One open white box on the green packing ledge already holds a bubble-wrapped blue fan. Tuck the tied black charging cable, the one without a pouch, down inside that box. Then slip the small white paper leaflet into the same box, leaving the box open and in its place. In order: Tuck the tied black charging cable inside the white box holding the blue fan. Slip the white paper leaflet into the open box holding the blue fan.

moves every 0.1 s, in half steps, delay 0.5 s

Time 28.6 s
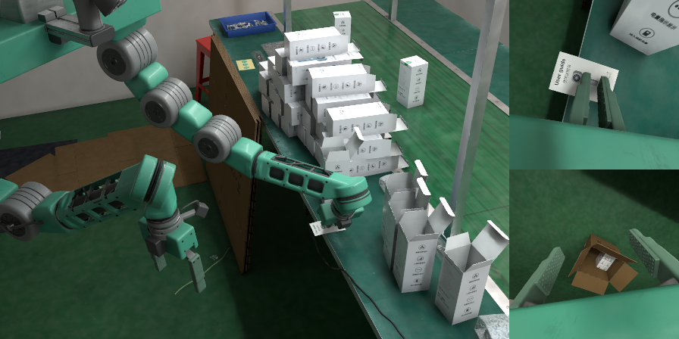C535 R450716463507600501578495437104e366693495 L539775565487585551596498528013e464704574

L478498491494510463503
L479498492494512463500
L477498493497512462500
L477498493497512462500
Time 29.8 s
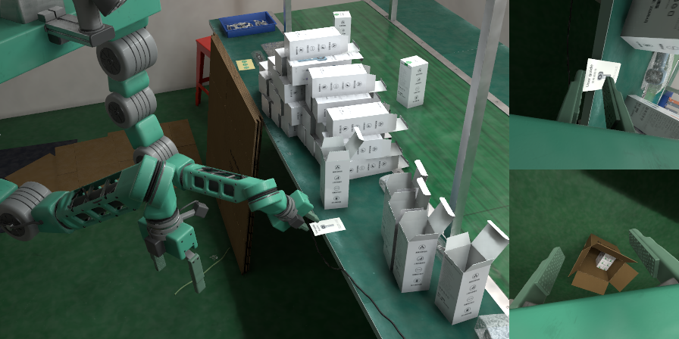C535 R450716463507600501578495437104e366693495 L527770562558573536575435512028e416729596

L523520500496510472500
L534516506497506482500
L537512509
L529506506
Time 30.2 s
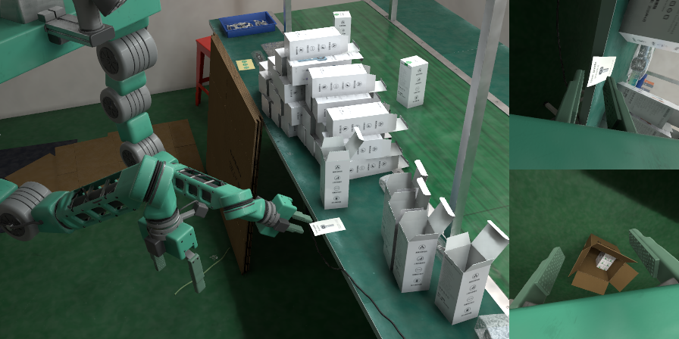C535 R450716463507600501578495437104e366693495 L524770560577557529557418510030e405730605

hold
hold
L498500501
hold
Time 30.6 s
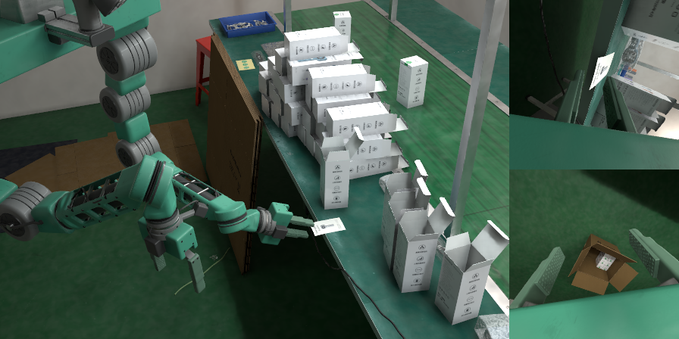C535 R450716463507600501578495437104e366693495 L527774560588543523542410510030e402730607

L504496501500502500492
L508494502500506500500
L509494505499508498484
L507498504
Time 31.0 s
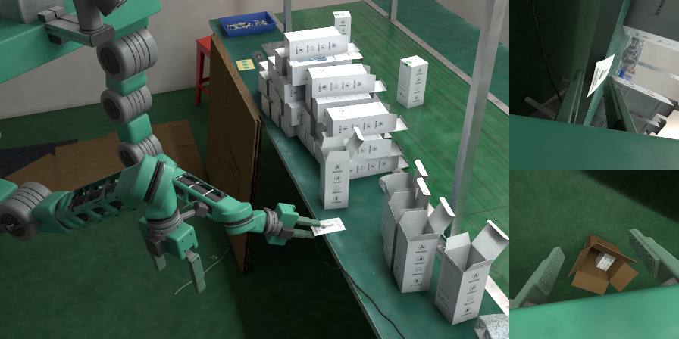C535 R450716463507600501578495437104e366693495 L532775561588541522540409510030e404731606

L503502503500502500500
hold
hold
hold
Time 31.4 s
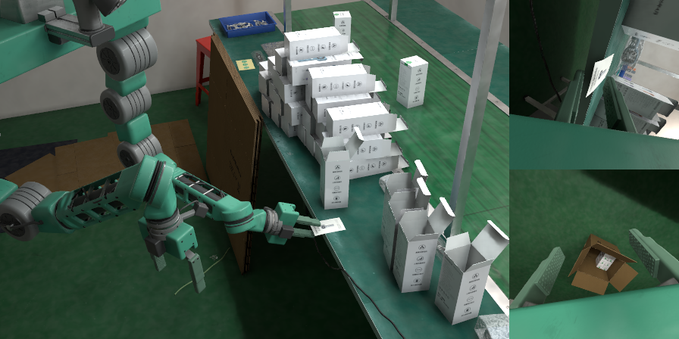C535 R450716463507600501578495437104e366693495 L532775561589541521540409509030e403731606

L500500500500500500486
hold
hold
hold
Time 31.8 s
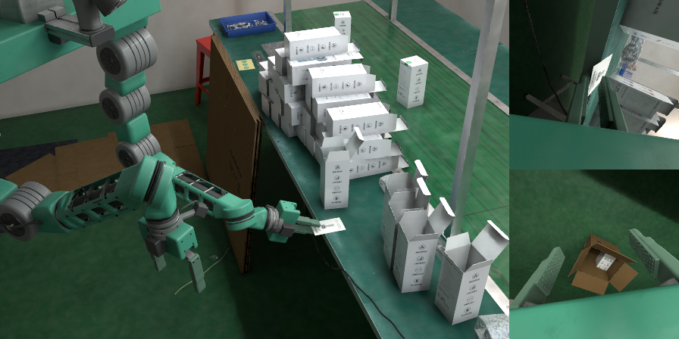C535 R450716463507600501578495437104e366693495 L533774562589541519540409508014e403730606

hold
hold
hold
hold
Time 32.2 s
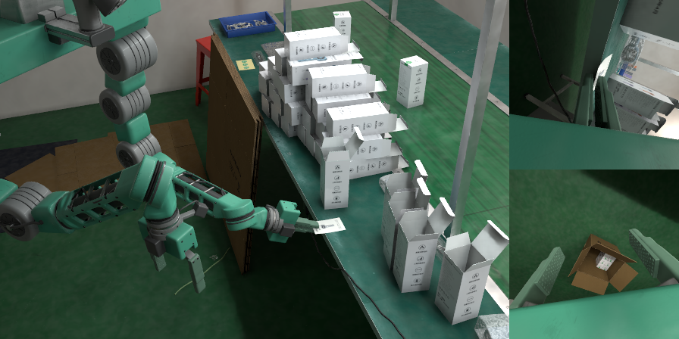C535 R450716463507600501578495437104e366693495 L533774562589541519540409508002e403730606

L496486501493494502500
L490470499486486506500
L485452500481478509500
L483446501478474510500
L479440502476472510500
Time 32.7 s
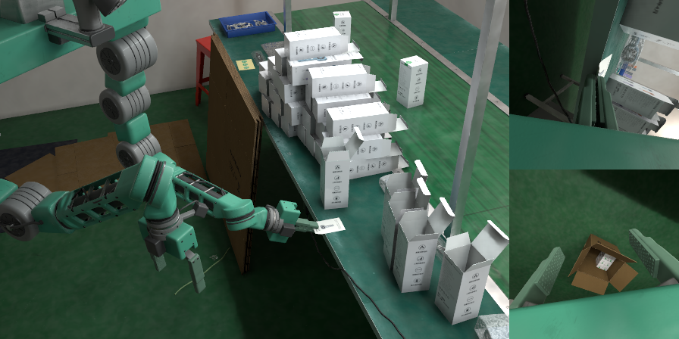C535 R450716463507600501578495437104e366693495 L533774562589541519540409508001e403730606

L476440505474472511500
L471436513474472511500
L468432516476472512500
L465430519476470512500
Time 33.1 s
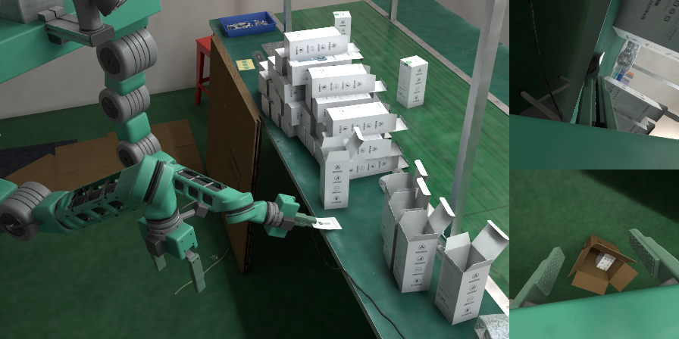C535 R450716463507600501578495437104e366693495 L531768562586546523542412521001e403730606

L465430519476470512500
L465428521476470510500
L464428523476472510500
L462428522476472512500
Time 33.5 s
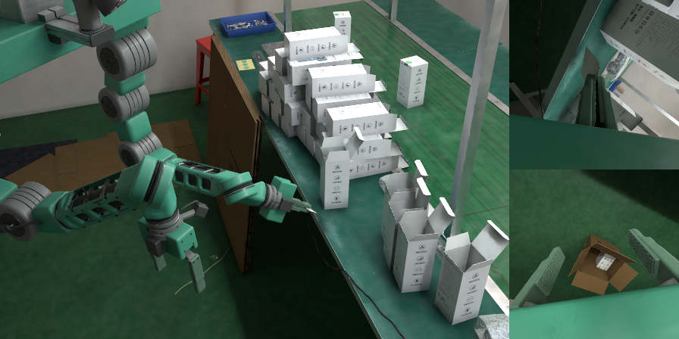C535 R450716463507600501578495437104e366693495 L526756564577557529542421544001e405729605

L465428521474472511500
L471430521474470511500
L480436525476470512500
L496442530476472512500
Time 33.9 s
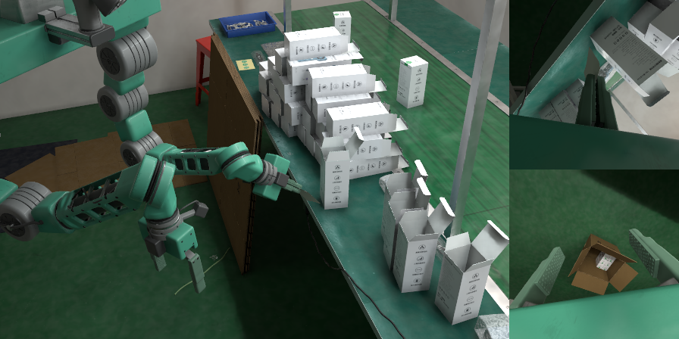C535 R450716463507600501578495437104e366693495 L519742567566567533537432563001e407728603

L510452536476472510500
L530460542476472510500
L542468543476472512500
L551472546476472512500
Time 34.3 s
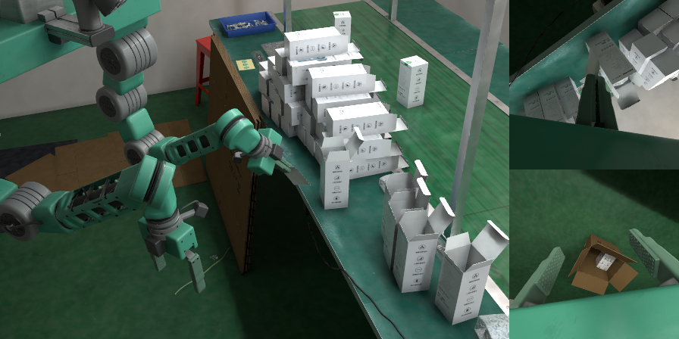C535 R450716463507600501578495437104e366693495 L513728571555577531528448580001e410726600

L557474548474472509500
L557474548474472509500
L558476546476472510500
L561480543479476517500
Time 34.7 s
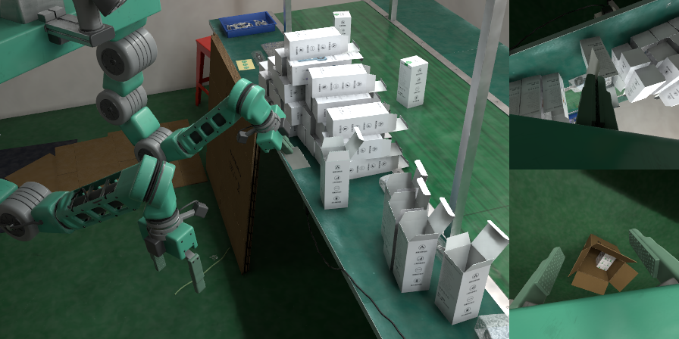C535 R450716463507600501578495437104e366693495 L515719578543586527516463592001e419723596

L562488537483480522500
L557496525488488528500
L552502515494496529500
L543506508496500528500
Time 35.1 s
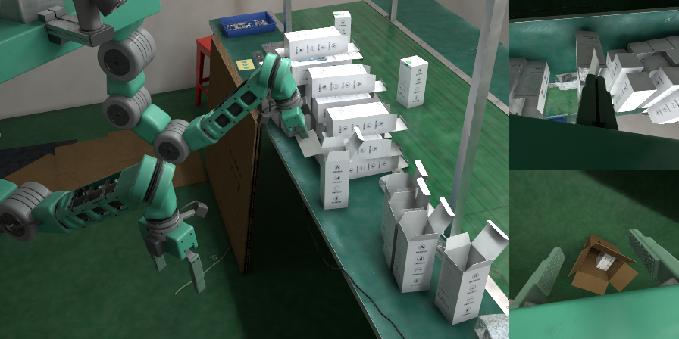C535 R450716463507600501578495437104e366693495 L526714587532593519499480598001e433716594

L538506507499502527500
L524504503499500516500
L510502501
L500504500499500502500
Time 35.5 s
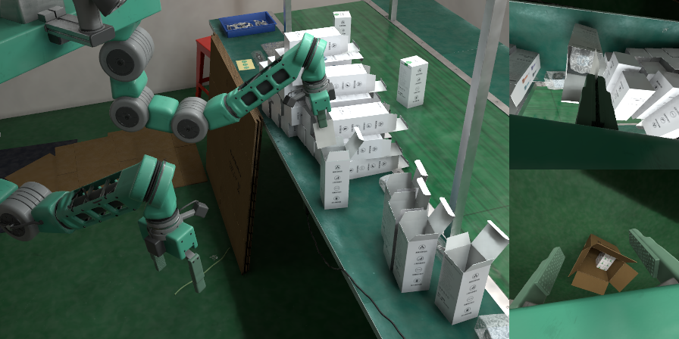C535 R450716463507600501578495437104e366693495 L537712593517598512490489599001e446700596

hold
hold
hold
hold
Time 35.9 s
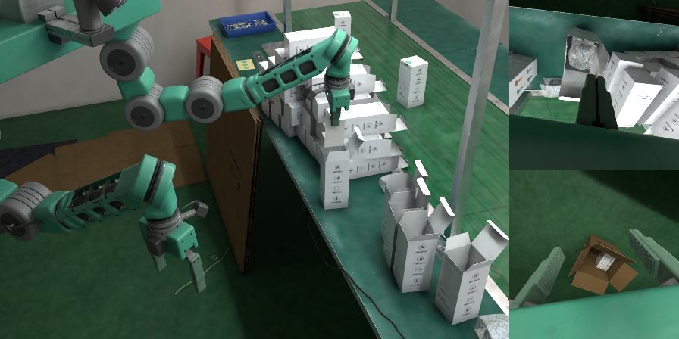C535 R450716463507600501578495437104e366693495 L545713595499599511491489599001e457685596

L498508508502500499500
L497514516505500497500e489514503
L497520518505500497500e487514502
L498520514e489510503
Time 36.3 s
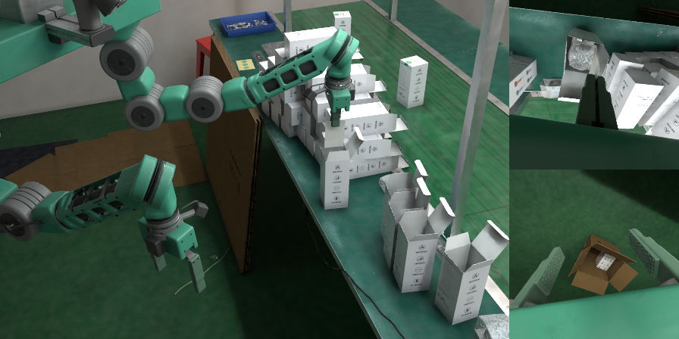C535 R450716463507600501578495437104e366693495 L544713595499599510492489599001e458685596

L500522508e493510504
L500526506498500499500e493512504
L500532500e491512502
L501540496
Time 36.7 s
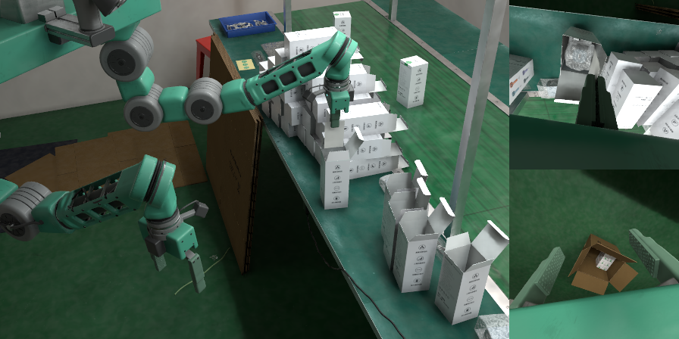C535 R450716463507600501578495437104e366693495 L544715597500599513492488599001e457686597

L503544490504500501500
L503542488508500500500
L503538490515500500500
L502532492518500501511
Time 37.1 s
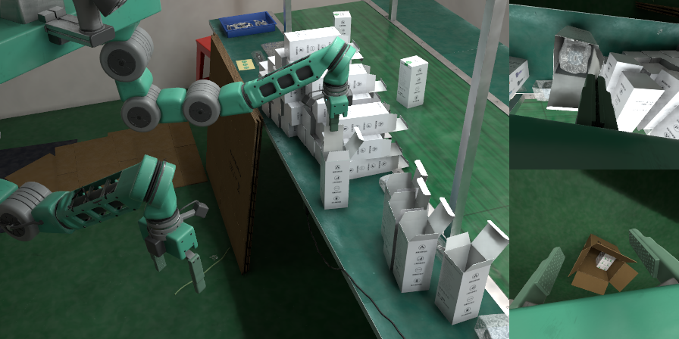C535 R450716463507600501578495437104e366693495 L544720599500599512492488599001e455688597

L499520496514500502500
L501506498506500500500
hold
hold
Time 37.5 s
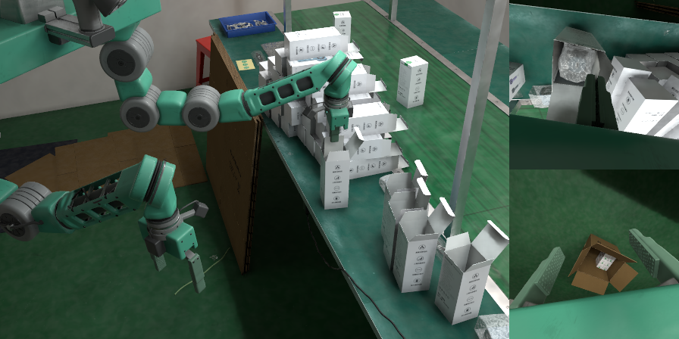C535 R450716463507600501578495437104e366693495 L545728597500599516492484598001e454692596

hold
hold
hold
L500484494
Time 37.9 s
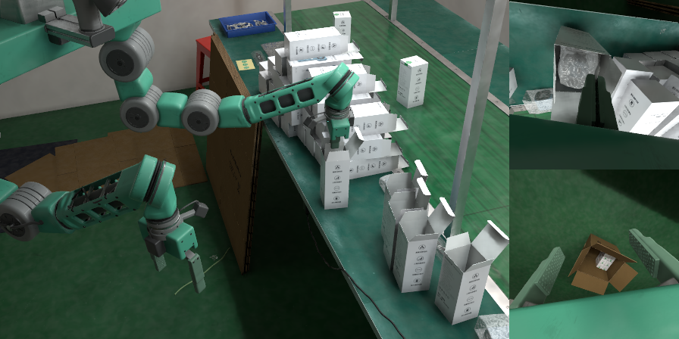C535 R450716463507600501578495437104e366693495 L545731596500597523492477597002e454694594

L499466489501500498496
L496444486500500492500
L489432487502500486515
L471424485502500480500
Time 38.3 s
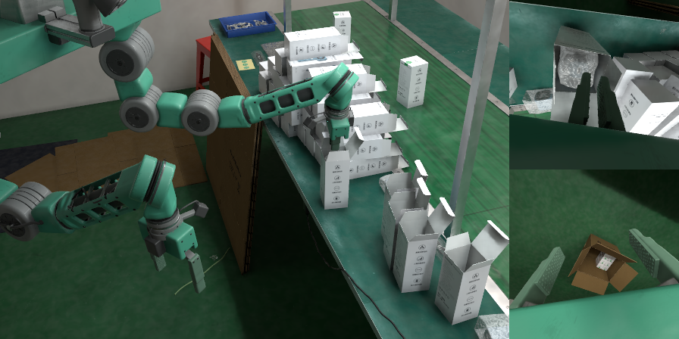C535 R450716463507600501578495437104e366693495 L545731596500597523492477597012e454694594

L453424484501500473540
L436432484502500471540
L429444486503500474540
L439458487502500478540
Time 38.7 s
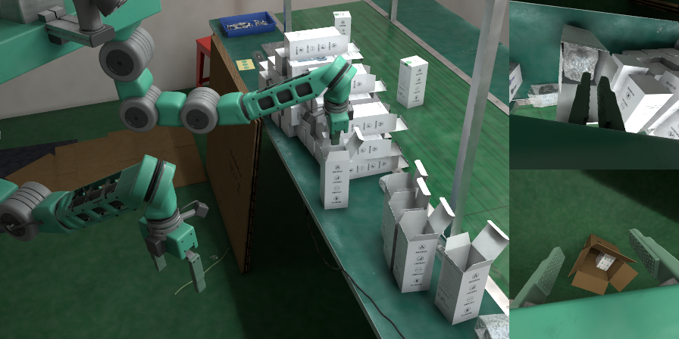C535 R450716463507600501578495437104e366693495 L544724594503597524491477597012e454692594

L455470491503500484540
L476484495500500492540
L490494497501500498532
hold
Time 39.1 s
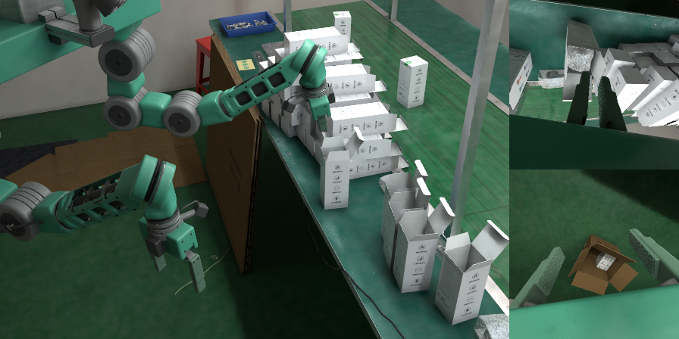C535 R450716463507600501578495437104e366693495 L534710591520595525487478597019e443694594

hold
hold
hold
hold
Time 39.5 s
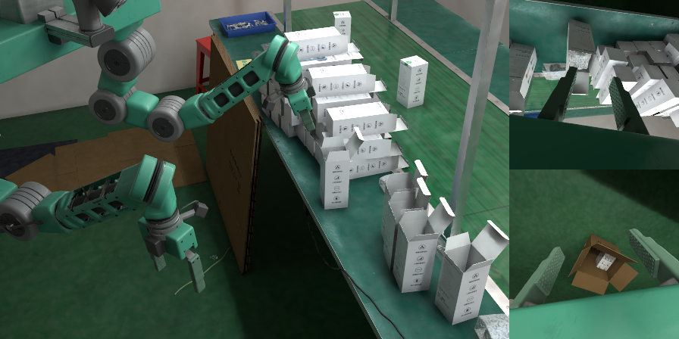C535 R450716463507600501578495437104e366693495 L527704590530592525485478596055e432698595

hold
hold
hold
hold
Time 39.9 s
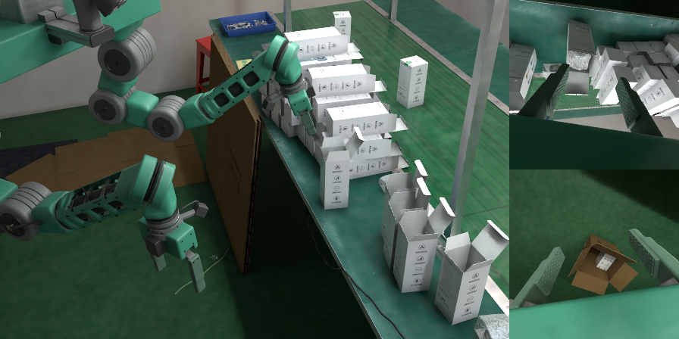C535 R450716463507600501578495437104e366693495 L527704590529592526485478596073e432697595

hold
hold
hold
hold
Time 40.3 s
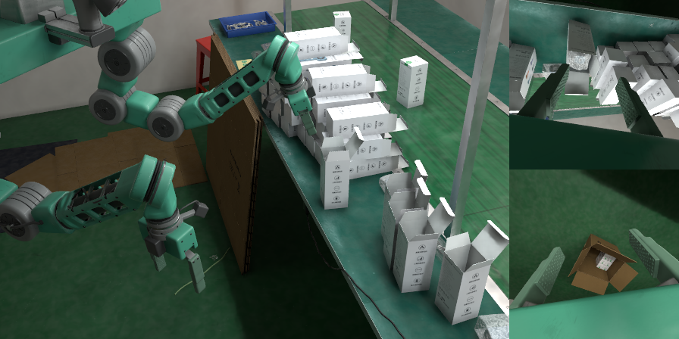C535 R450716463507600501578495437104e366693495 L527704590529592526485478596073e432697595

hold
hold
hold
hold
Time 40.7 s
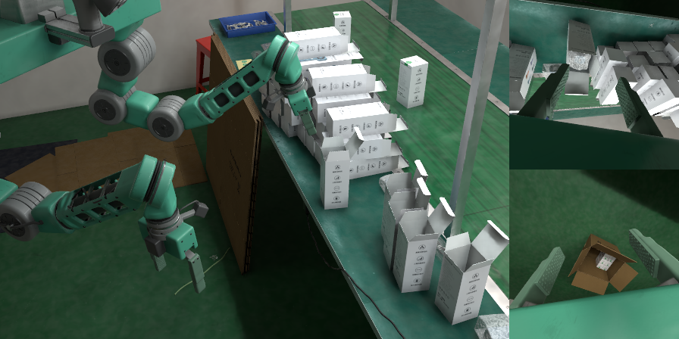C535 R450716463507600501578495437104e366693495 L527704590529592526485478596073e432697595

done
